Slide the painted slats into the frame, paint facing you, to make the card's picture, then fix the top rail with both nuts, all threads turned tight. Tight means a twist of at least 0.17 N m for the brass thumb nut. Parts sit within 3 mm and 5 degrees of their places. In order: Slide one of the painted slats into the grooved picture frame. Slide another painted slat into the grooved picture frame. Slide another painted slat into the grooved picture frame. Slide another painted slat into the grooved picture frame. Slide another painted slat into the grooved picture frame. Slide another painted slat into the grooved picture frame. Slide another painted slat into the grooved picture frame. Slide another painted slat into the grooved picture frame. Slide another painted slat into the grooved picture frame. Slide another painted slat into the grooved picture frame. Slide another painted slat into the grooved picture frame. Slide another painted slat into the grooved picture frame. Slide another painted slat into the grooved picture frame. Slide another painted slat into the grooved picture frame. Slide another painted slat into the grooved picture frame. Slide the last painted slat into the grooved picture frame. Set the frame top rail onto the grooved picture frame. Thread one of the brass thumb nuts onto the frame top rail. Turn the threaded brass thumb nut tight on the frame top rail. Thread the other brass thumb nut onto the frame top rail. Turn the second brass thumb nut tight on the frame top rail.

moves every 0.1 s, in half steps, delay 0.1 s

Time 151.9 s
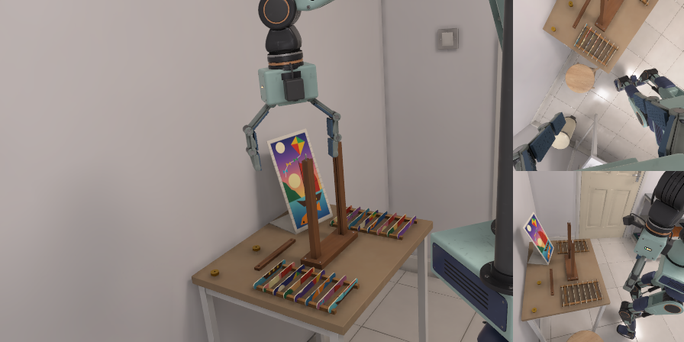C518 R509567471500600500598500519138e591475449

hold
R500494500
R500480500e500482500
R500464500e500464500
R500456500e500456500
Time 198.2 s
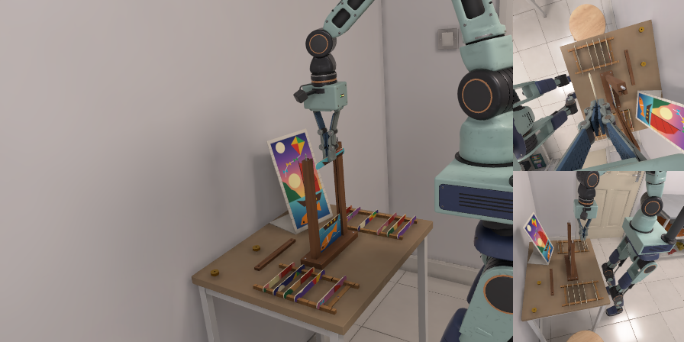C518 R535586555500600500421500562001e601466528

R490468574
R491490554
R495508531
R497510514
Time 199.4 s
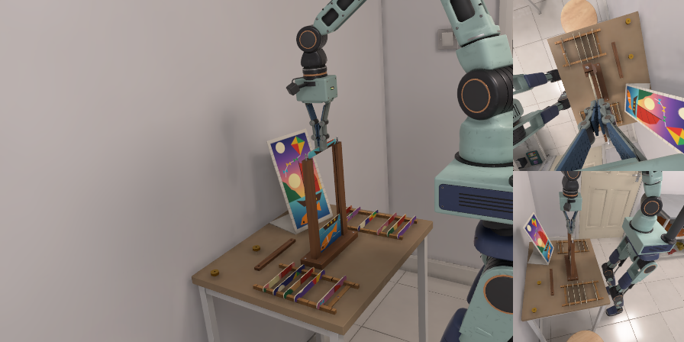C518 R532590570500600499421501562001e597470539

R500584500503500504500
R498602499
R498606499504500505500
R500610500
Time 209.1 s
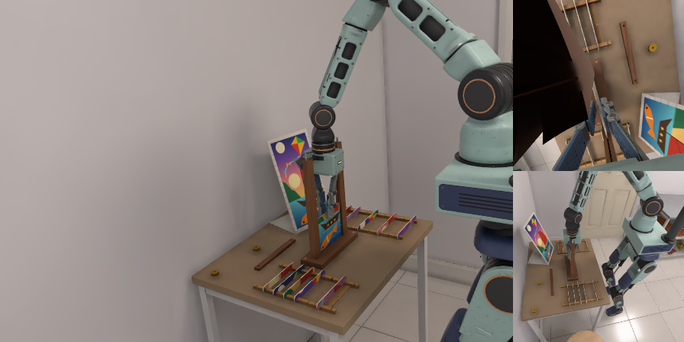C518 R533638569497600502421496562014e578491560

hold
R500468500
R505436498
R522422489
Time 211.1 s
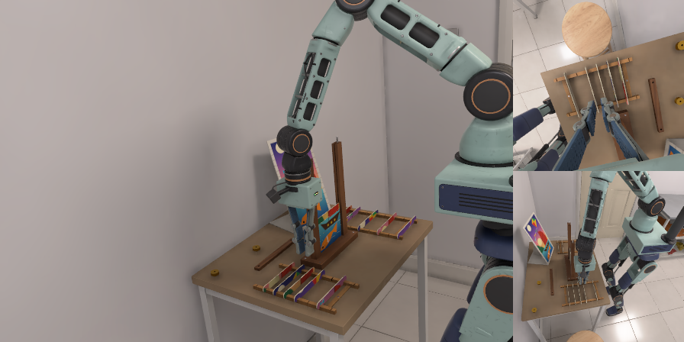C518 R511644526500600500421500562014e553498539

R484554500
R496530503
R499510502
R500500500499500502500
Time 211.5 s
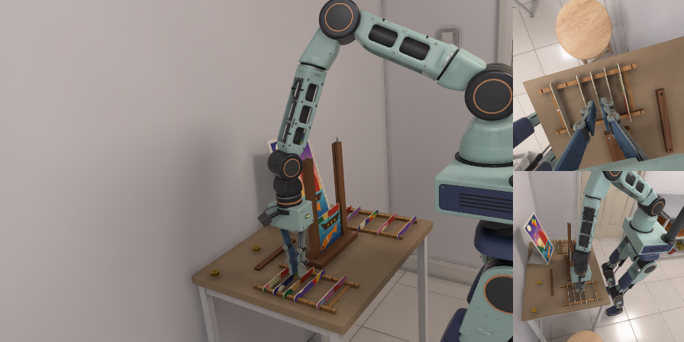C518 R506656526501600500421501562014e546508538

hold
hold
R500516500
R499534497
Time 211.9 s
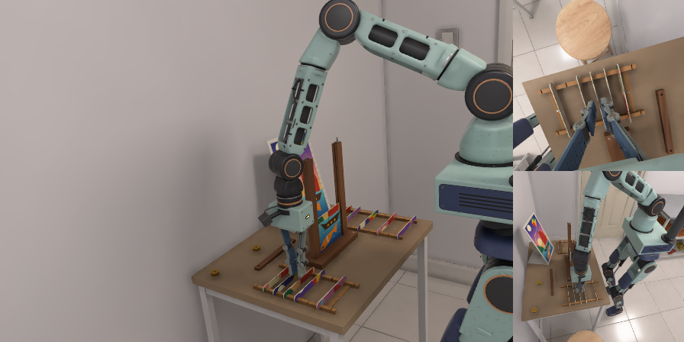C518 R506656526500600500421500562014e546508538

R499540497
R498530499
R500516500
hold
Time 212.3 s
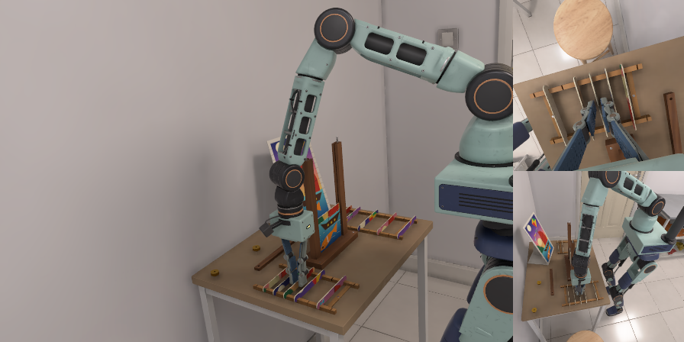C518 R506663525501600500421501562014e542514537

hold
R500500500500500500486
hold
hold
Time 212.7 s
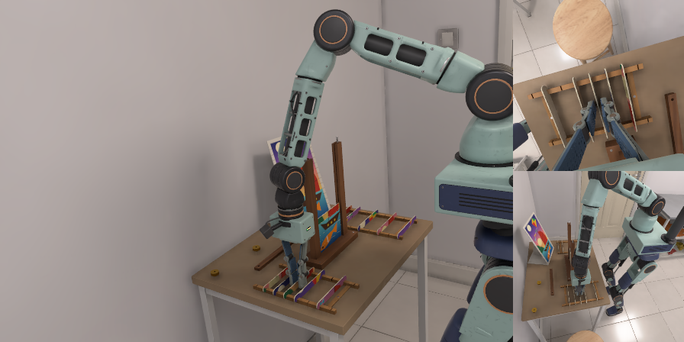C518 R506664525500600500421500562012e542514537

hold
hold
hold
R500496500
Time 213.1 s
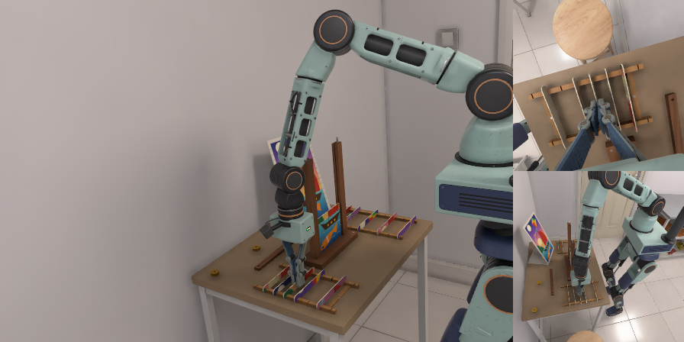C518 R506664525500600500421500562001e542514537

R500470500
R502440501
R506410506
R513398509
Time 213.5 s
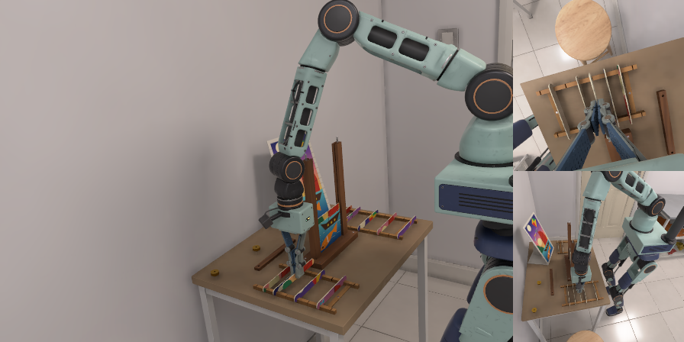C518 R506652526500600500421500562001e548505538

R524394515
R533396520
R541396526
R545400531
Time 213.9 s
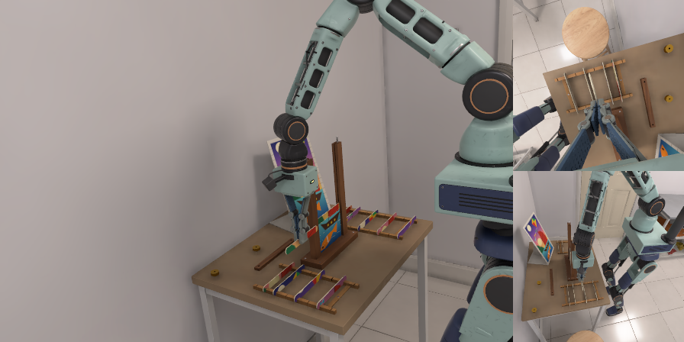C518 R512632529499600500421499562001e560492540

R546402533
R547402536
R547404536
R545404540
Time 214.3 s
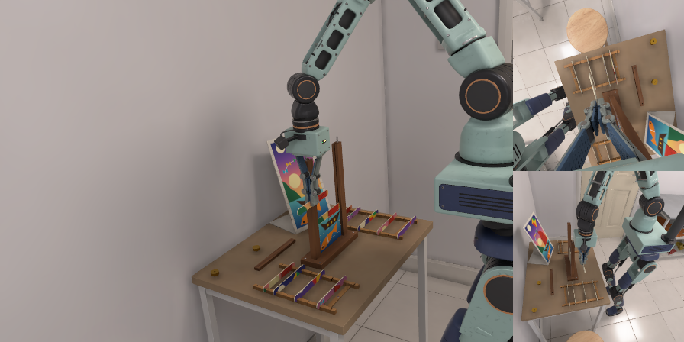C518 R522610536499600500421499562001e580477540

R543406548
R541410556
R531418569
R519430583
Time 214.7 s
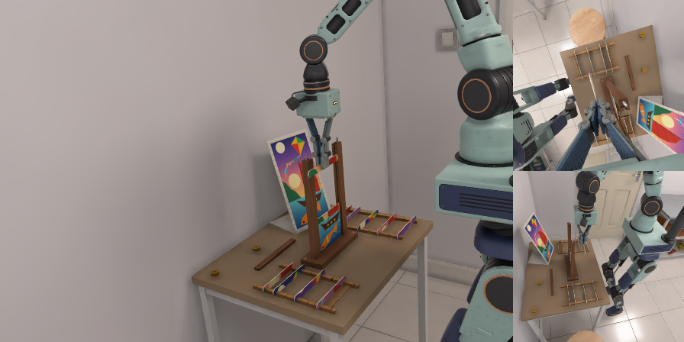C518 R531590547499600500421500562001e598468533

R511450594
R505470593e508510536
R499490570e502514539
R497506544
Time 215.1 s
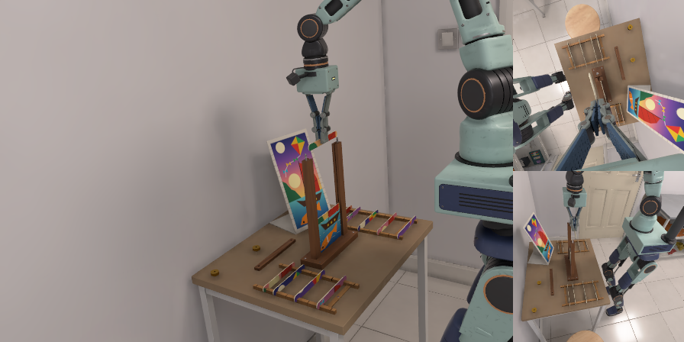C518 R533581566500600499421501562001e603467535

R497508519
hold
hold
hold
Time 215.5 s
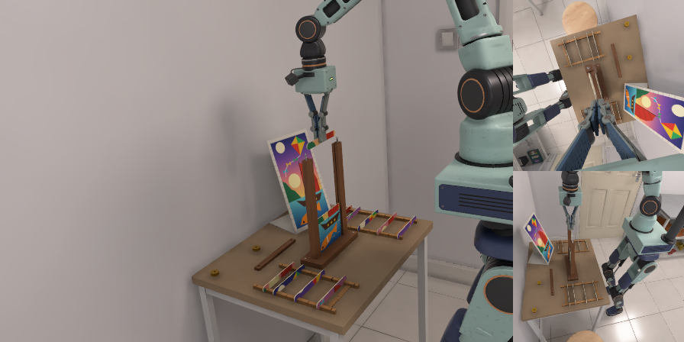C518 R532582570500600499421501562001e602469539

R500522500
R500540500
R500544500
R501538498
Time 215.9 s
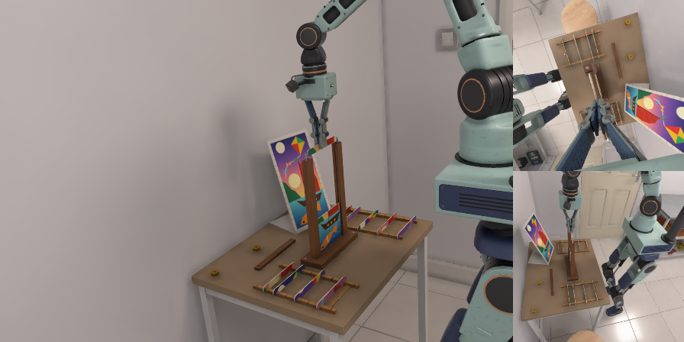C518 R532587570500600499421501562001e601470541

R500548500502500501500
R500564500504500502500
R500582500503500504500
R500592500503500504500
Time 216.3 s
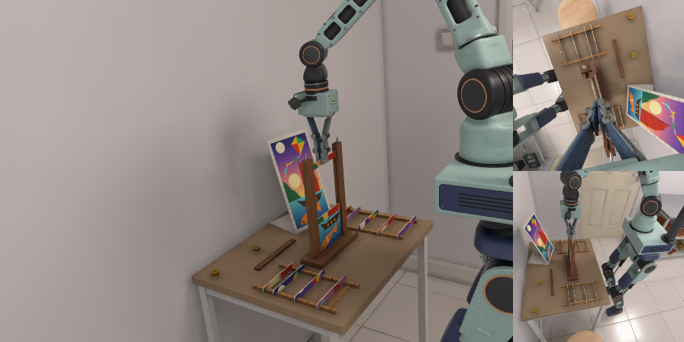C518 R533602569499600501421499562001e596475547

R500596500503500504500
R500596500503500504500
R498592499
R498584499
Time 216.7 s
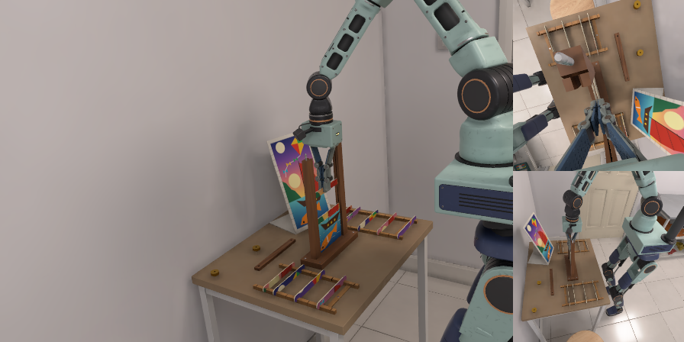C518 R533623569497600502421497562001e586483555

R500564500
R499542502501500498510
R499522502499500497508
hold
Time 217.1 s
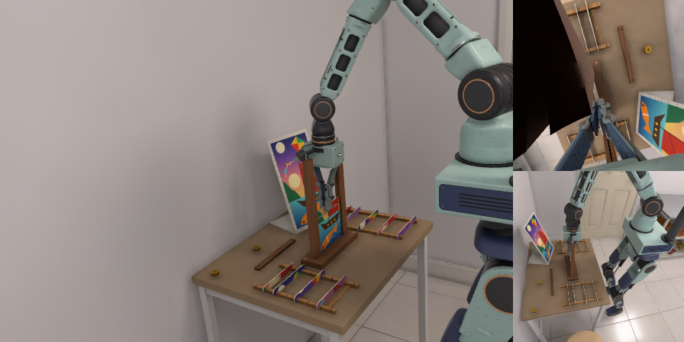C518 R532633569497600502421496562007e581488558

hold
hold
hold
R500462500
R502422501
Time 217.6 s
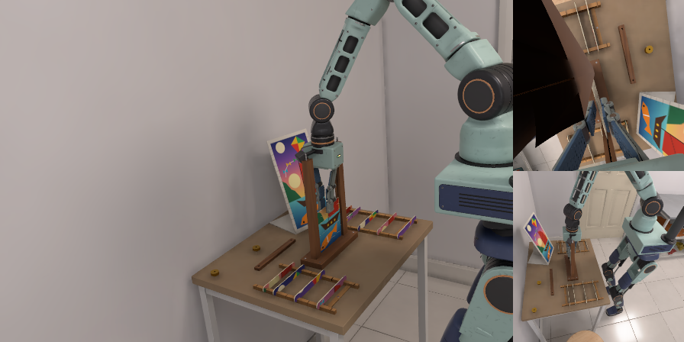C518 R532633569497600502421497561014e580489558

R504396502
R503390506
R504388514
R508388518
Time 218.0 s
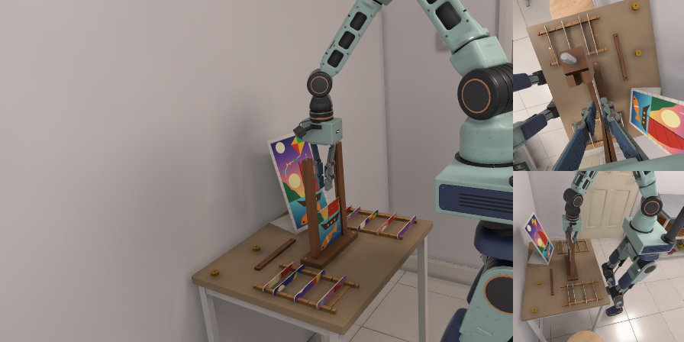C518 R533613570497600502421496561014e592478551

R513390527
R517394536
R524408549496500498500
R530424563
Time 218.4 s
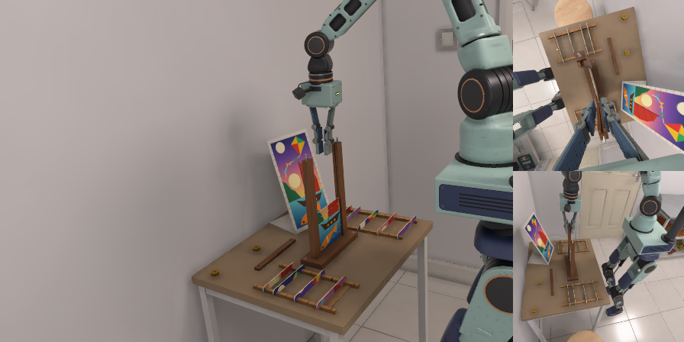C518 R536587577497600502421496561014e605469541

R536450578
R543480586499500497500
R548510593e516522551
R547534595
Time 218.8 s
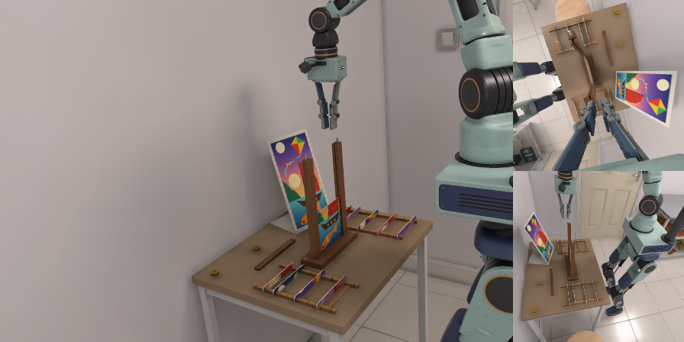C518 R543578591498600501421498561014e608470543

R542554591
R537568583
R530582572
R520590560501500498500
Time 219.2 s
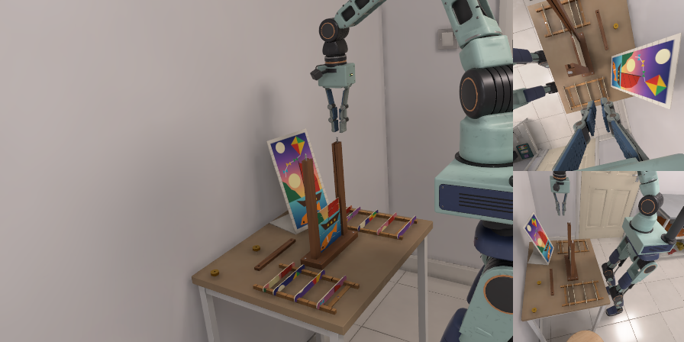C518 R553591613499600500421499561014e610481561

R506600544
R494608528
R484614512
R479612500
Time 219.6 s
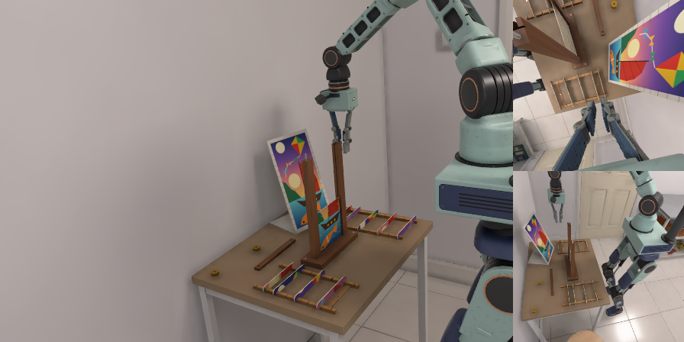C518 R555610621500600499421500561014e607490571

R480614496
R483612498
R488614498500500500500
R491610500
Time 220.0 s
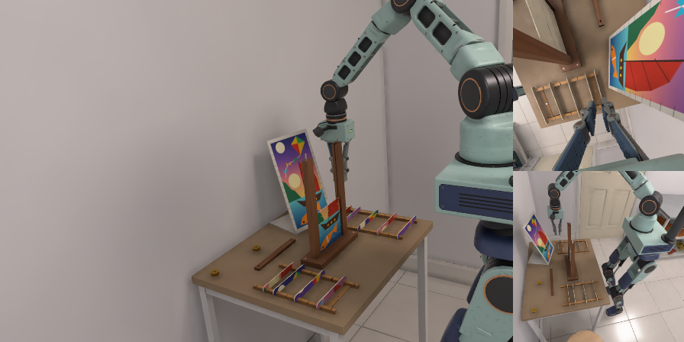C518 R551635621500600499421500561014e599504580

R494592499
R498568499
R498534499
R500510500
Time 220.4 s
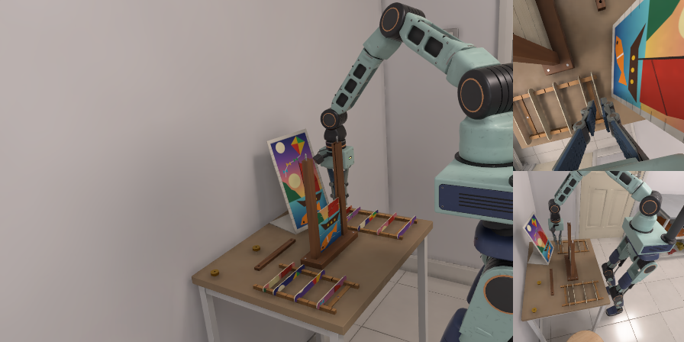C518 R550656621500600499421501561014e593518586

hold
hold
R498516499
R498532499
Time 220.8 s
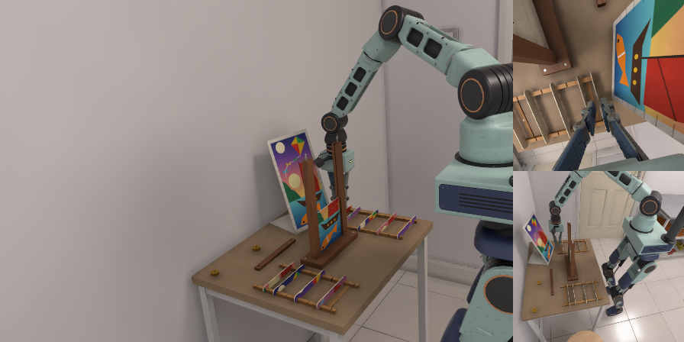C518 R550656621500600499421500561014e593518586

R498538499
R500530500
R500516500
hold
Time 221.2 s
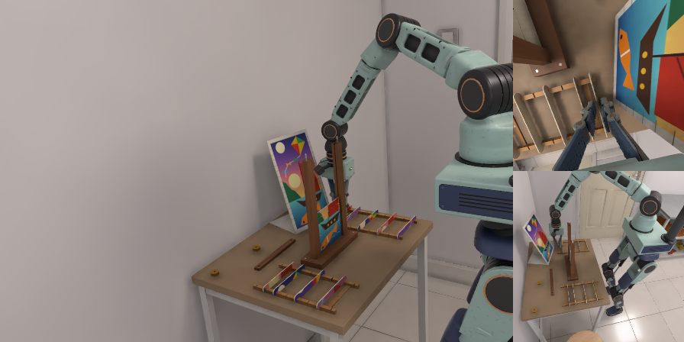C518 R550663621500600499421500561014e592523587

R500500500
R501500498500500500486
hold
R500500500
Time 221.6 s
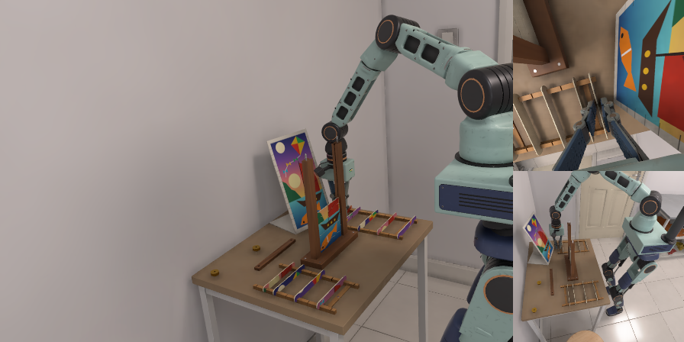C518 R550664621500600499421500561013e591524587

hold
hold
hold
R500494500
R500470500
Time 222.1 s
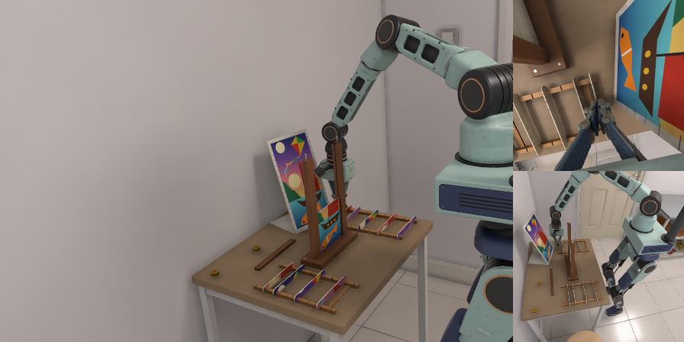C518 R550664621500600499421500561001e591524587

R500440500
R497412496
R493396487
R485392476e520428467
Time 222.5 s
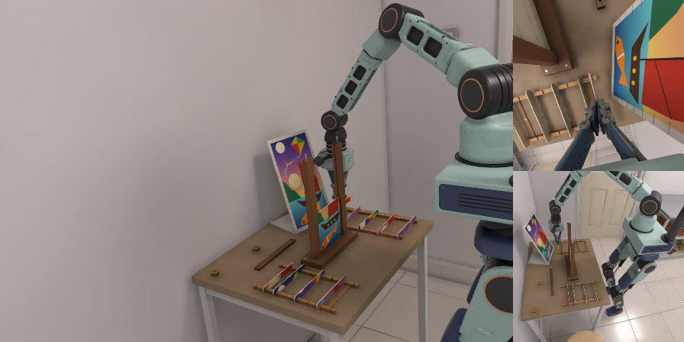C518 R549652620499600500421499562001e594514584

R479394466e516430461
R474398459e507434456
R472400455e505436453
R469402452e505440453
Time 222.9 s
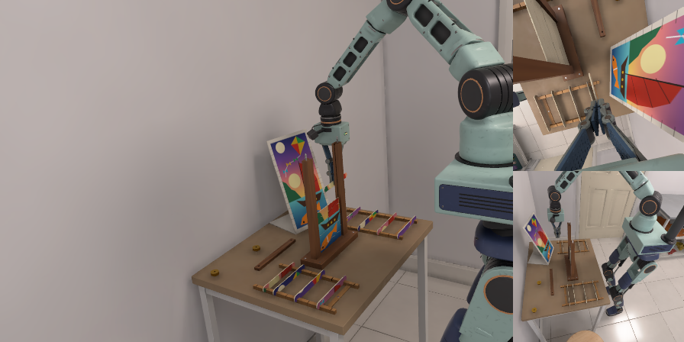C518 R545629614499600500421499562001e597498575

R468404449e506446451
R467404446
R468406445
R470408441
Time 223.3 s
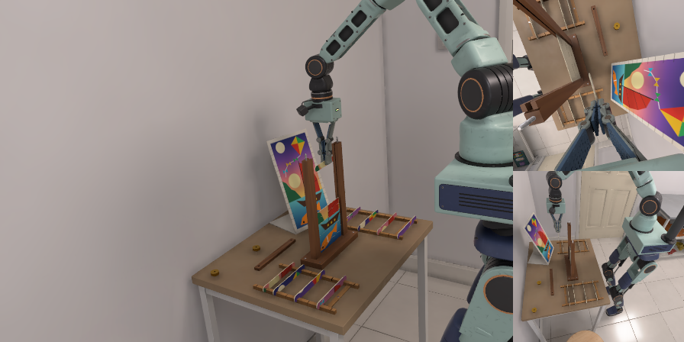C518 R539607603500600500421499561001e598485564

R473412436
R480420423
R485432413
R494450409
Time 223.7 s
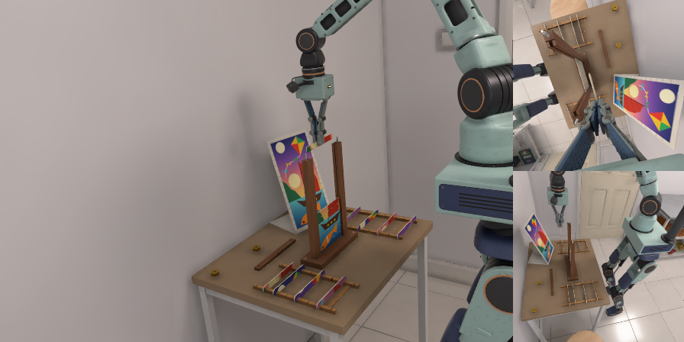C518 R533588589499600500421499561001e600475551

R499466413
R502488437
R504506463
R501510485
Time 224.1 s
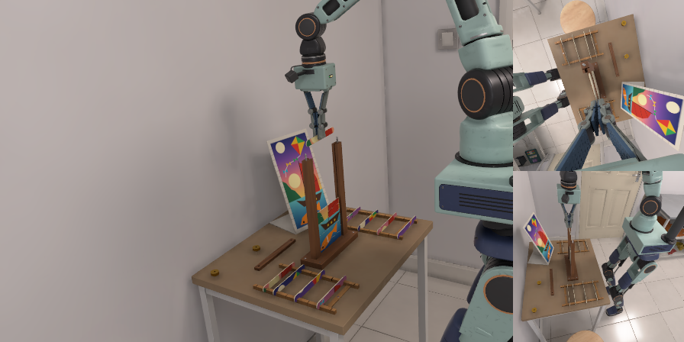C518 R532580572500600501421499562001e602469538

hold
hold
R500500500
R500504500
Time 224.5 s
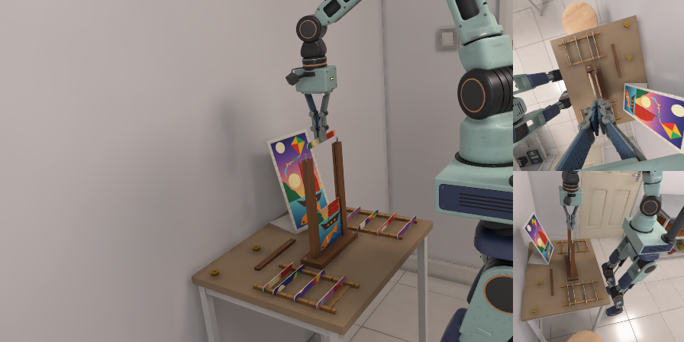C518 R532582570500600499421500562001e602469538

R498522499
R498542499
R498548499
R500544500
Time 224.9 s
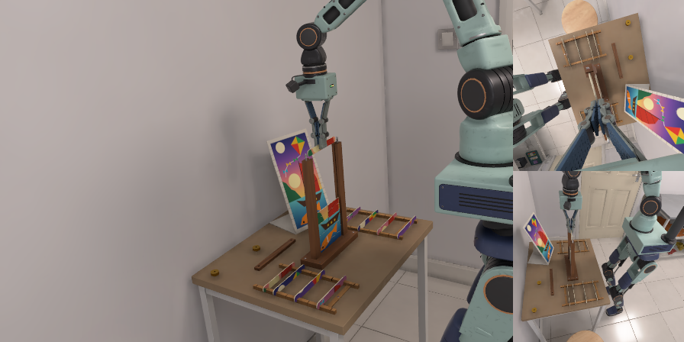C518 R532588569500600499421501561001e601470540

R499558502504500502500
R500582500503500504500
R500598500501500503500
R500604500503500504500
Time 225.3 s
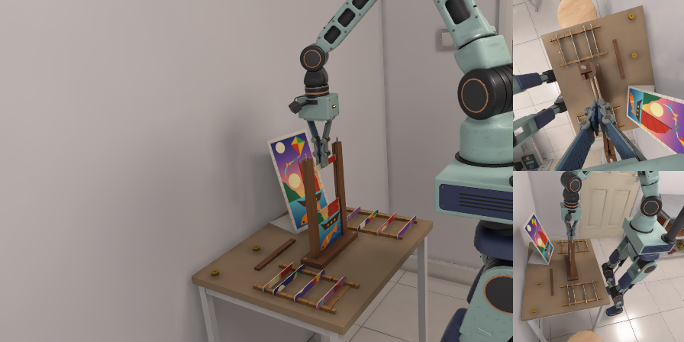C518 R532603569499600500421500562001e596474546

R500602500504500505500
R500598500
R500574500
R500548500500500500510
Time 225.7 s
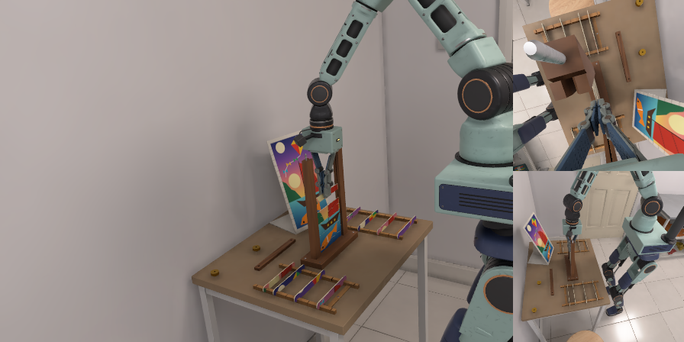C518 R533626569498600501421497562001e584484556

R498522499502500501508
R500506500
R500500500500500500500
hold
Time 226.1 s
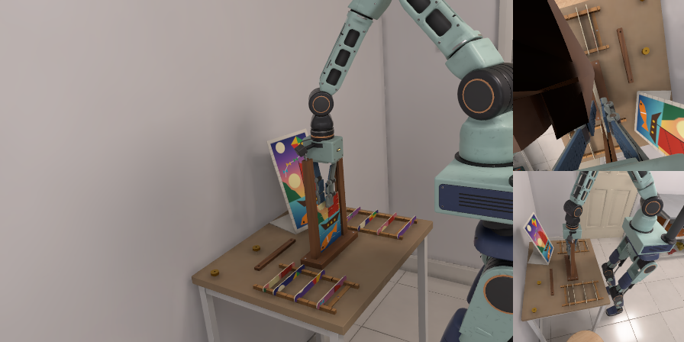C518 R532629569497600502421497562014e582486556

R500500500
hold
hold
hold
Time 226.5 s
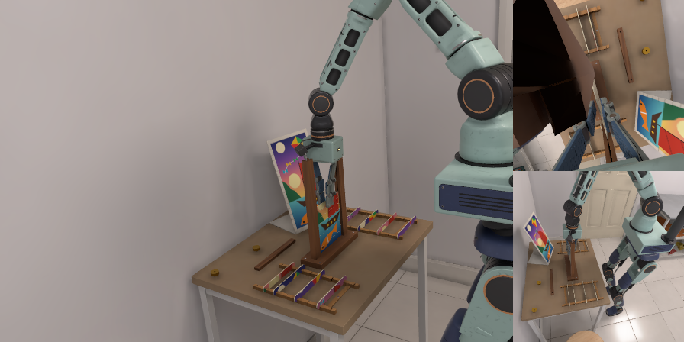C518 R532629569497600502421497562014e582486556

R499476502
R495452504
R480448512
R458462523
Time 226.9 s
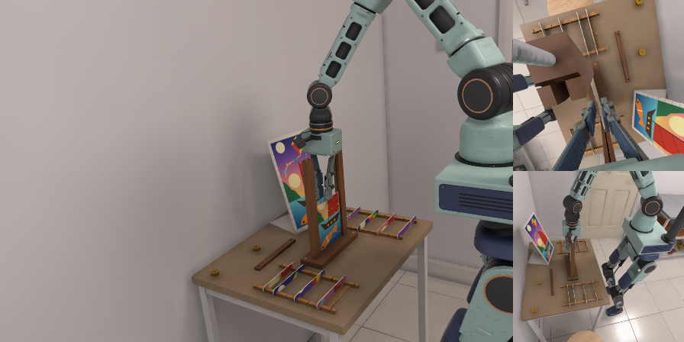C518 R532622570497600502421496562014e585483555

R437474525499500497500
R425484517e469530520
R422500497e458534514
R425514476
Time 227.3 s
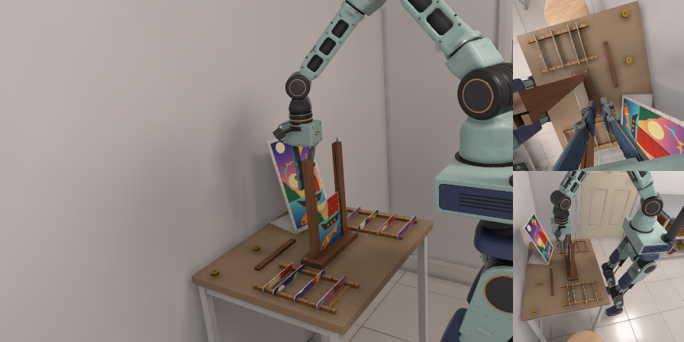C518 R518617574498600501421498562014e582486557

R429528451500500500500
R433536435
R438540429500500500500
R442542426
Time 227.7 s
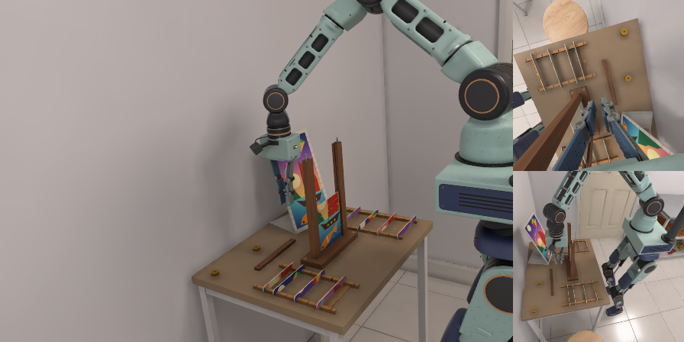C518 R501625561500600501421499562014e566496554

R446546423
R452552425499500502500
R464558431
R479566437500500500500
